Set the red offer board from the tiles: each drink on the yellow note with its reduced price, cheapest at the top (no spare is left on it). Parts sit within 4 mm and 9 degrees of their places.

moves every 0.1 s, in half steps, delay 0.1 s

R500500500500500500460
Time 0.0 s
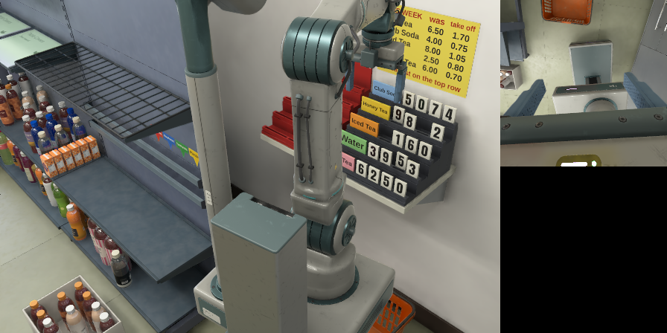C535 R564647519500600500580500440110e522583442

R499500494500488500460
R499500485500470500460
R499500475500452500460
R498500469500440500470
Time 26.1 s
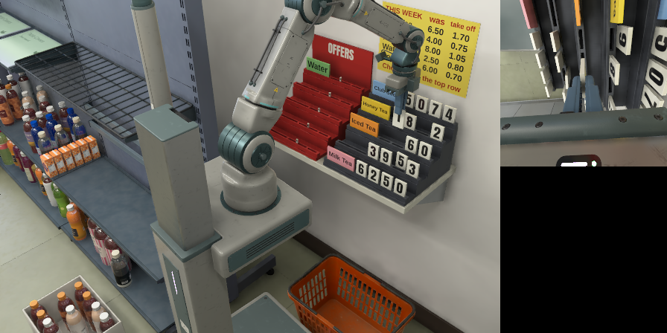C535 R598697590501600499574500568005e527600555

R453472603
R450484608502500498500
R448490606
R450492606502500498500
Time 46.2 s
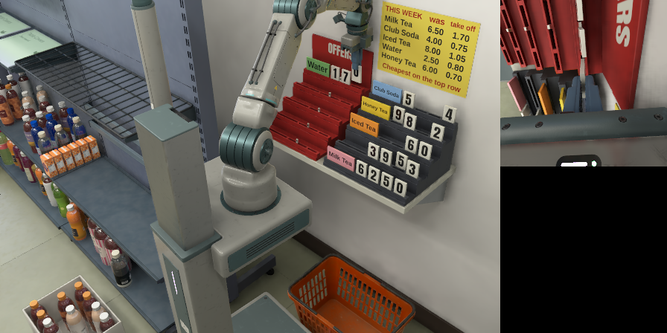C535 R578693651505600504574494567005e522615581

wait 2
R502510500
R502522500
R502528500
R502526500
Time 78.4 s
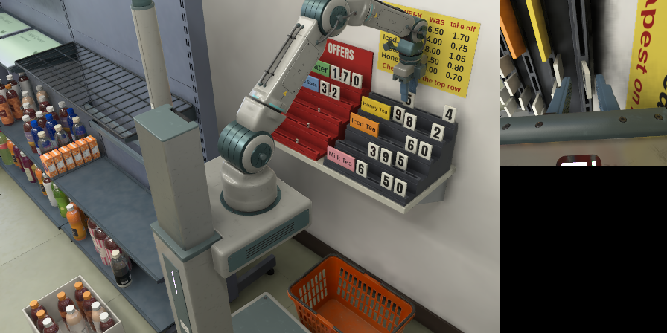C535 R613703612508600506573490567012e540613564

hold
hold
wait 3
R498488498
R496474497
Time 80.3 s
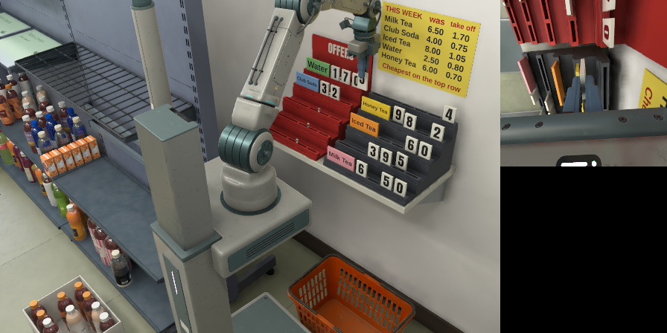C535 R576693637501600500574499567005e522607573

R450544535
R471546521500500502500
R488540508
R495528503
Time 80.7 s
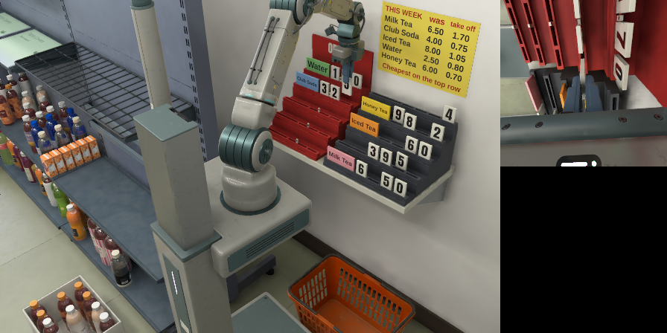C535 R569702642500600499574501567005e521610577

R500512500
R500504498
hold
hold
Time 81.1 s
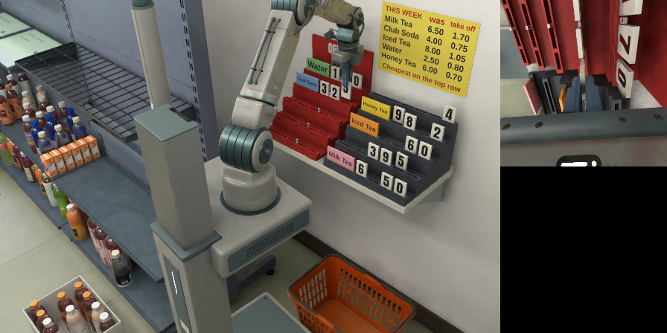C535 R569704642500600499574501567005e521610577

hold
R500510500
R500522500
R500528500
R500526500
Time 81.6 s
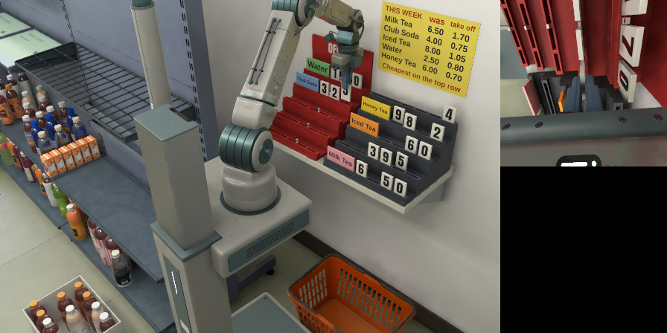C535 R569707642500600499574501567005e521611578

R500526498
R500526500
R500518500
hold
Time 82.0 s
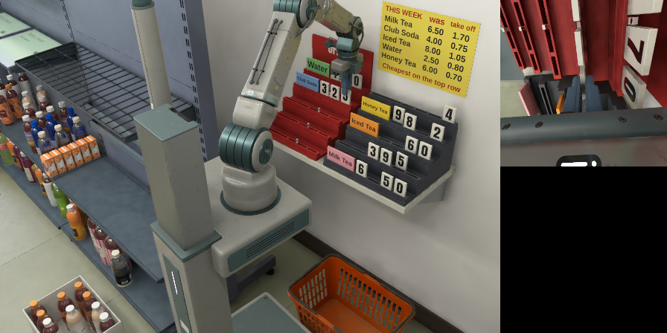C535 R569712642500600499574501567005e522613580

hold
R500500500500500500520
hold
hold
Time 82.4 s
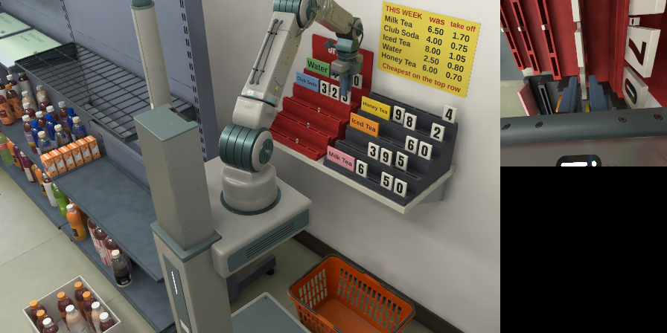C535 R569712642500600499574501568025e522613580

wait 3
R500486498
R501472496
R499454485
R494452468
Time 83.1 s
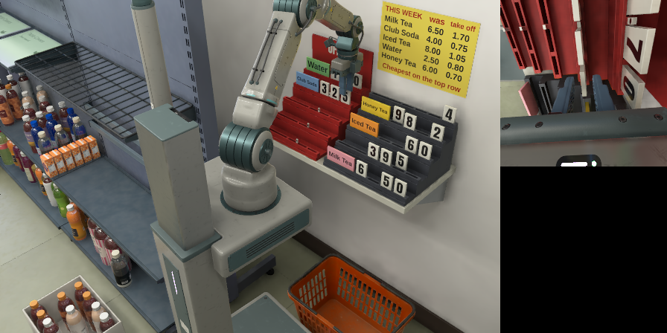C535 R569709641500600499574500568025e521611578

R486478438
R482516409
R478544396
R478554396
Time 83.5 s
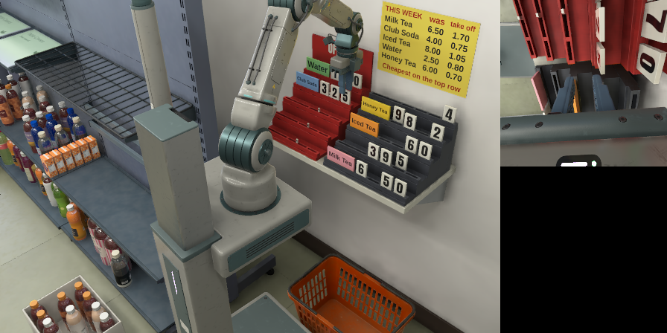C535 R566707628501600499574500567025e518602568

R478558398e490478467
R479560400
R481560402
R483562405
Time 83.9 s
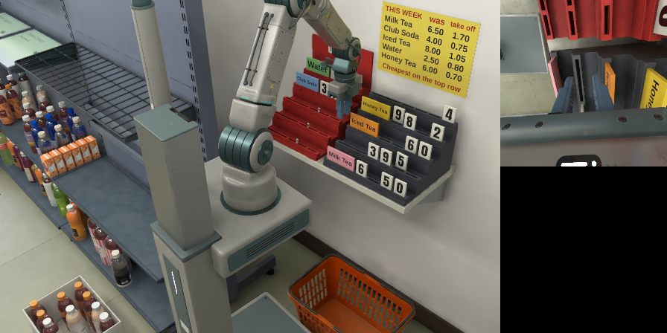C535 R561719607500600499574500568025e517598562

R484562419
R486558438
R491550464
R496538481
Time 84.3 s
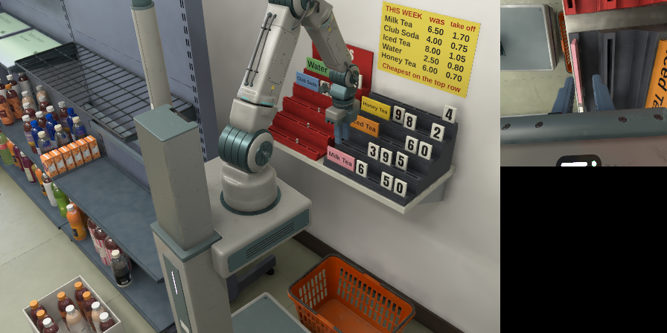C535 R558731592500600499574500568025e521599561

R499522494
hold
hold
hold
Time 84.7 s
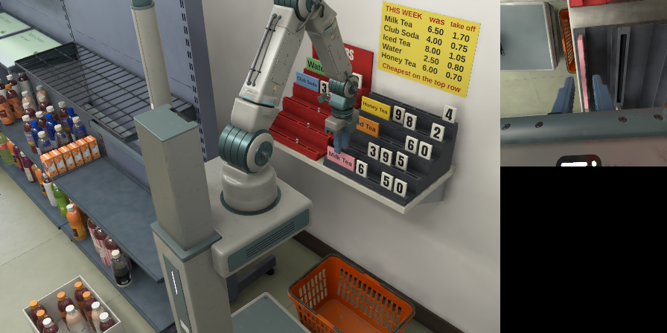C535 R558735591500600499574501568025e523601562

R500512500
R500524500
R500528498
R500524500
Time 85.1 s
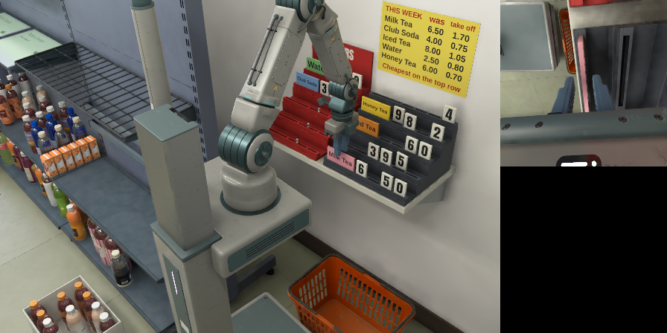C535 R558738591500600499574501568025e525603564

R498516500
R500510500
hold
hold
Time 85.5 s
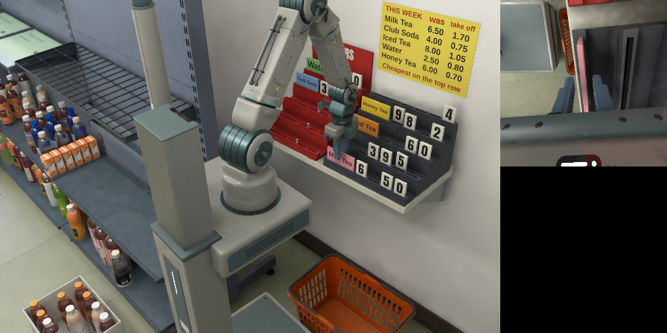C535 R558741590500600499574501568025e526604565

R500500500
R500500500500500500475
hold
hold
hold
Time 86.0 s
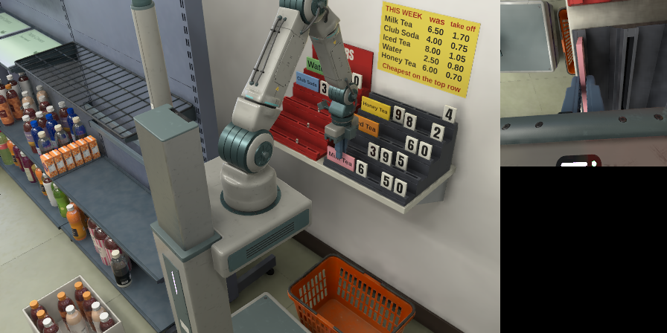C535 R558741590500600499574501568005e526604565

hold
hold
R500488500
R500472500
R500450502
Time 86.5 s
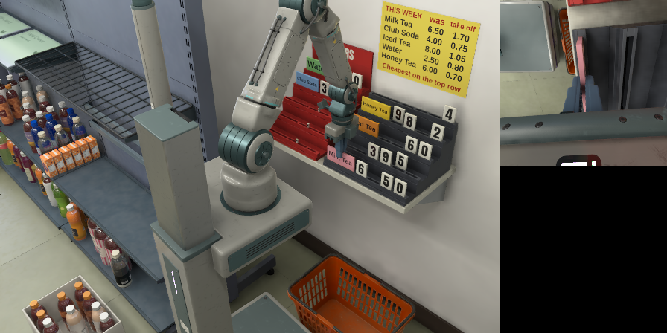C535 R558739591500600499574501568005e525603564

R496436507
R487430534
R473436564
R464452587e457494520
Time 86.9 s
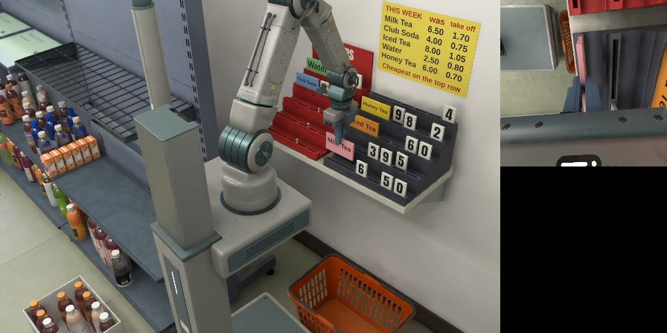C535 R555725597500600499574500567005e517597559

R460466596e465504532
R459474600e472510537
R459476600e478514538
R459478600e480518541
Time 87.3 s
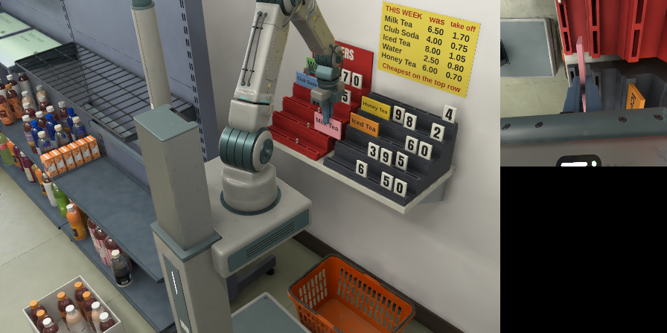C535 R547719617500600499574501567005e511599567

R459478600
R459478600
R459478600
R461478600
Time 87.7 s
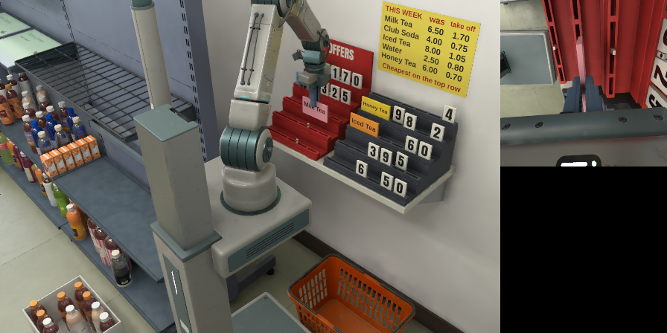C535 R539715637500600498574501567005e507603575

R461478600
R462480598
R461484592
R468494577
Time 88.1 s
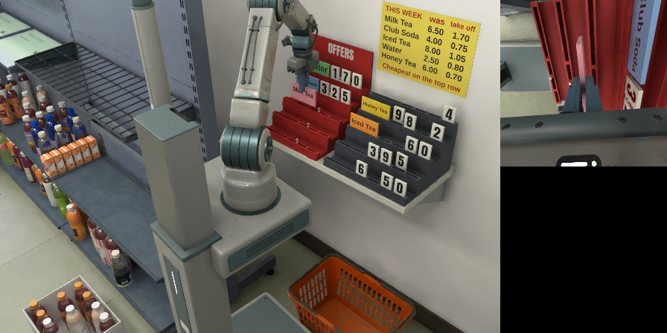C535 R532711657501600498574501567005e505611585

R476504560
R487514534
R495518513
R500512502
